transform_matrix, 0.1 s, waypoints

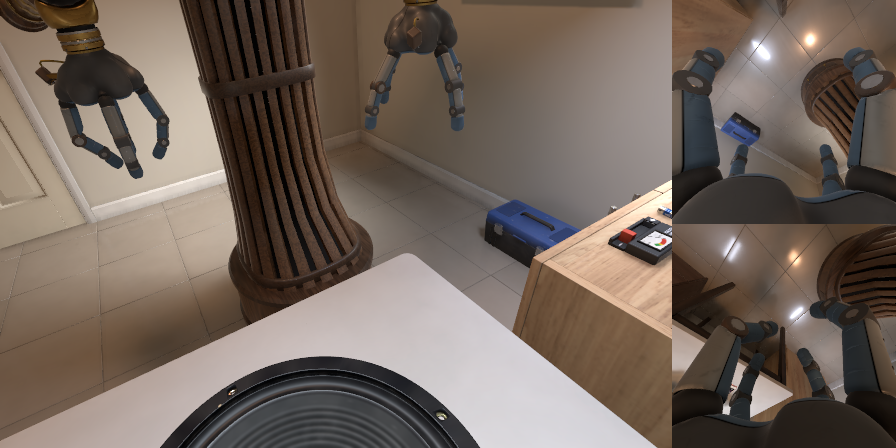R 393 -436 208, 0 0 -100, 0 100 0, 50, tips 0 -25 179, 62 0 183, 0 45 183, -62 0 183. L 581 87 221, 0 0 -100, 0 -100 0, 195, tips 0 110 179, 110 0 179, 0 -110 179, -110 0 179. Camera 1152 -404 460, -74 37 -56, 50 86 -8
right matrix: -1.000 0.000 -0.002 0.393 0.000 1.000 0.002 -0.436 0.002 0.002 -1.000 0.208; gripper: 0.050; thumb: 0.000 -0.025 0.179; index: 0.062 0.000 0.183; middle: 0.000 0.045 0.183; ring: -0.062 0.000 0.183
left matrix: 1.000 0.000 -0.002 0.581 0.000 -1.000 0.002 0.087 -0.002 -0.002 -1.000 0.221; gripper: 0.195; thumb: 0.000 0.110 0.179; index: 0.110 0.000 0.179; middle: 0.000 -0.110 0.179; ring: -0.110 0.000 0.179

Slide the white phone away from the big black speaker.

right matrix: -1.000 0.000 -0.001 0.393 0.000 1.000 0.001 -0.436 0.001 0.001 -1.000 0.208; gripper: 0.026; index: 0.053 0.000 0.179; middle: 0.000 0.019 0.173; ring: -0.053 0.000 0.179
left matrix: 1.000 0.000 -0.001 0.581 0.000 -1.000 0.001 0.087 -0.001 -0.001 -1.000 0.220
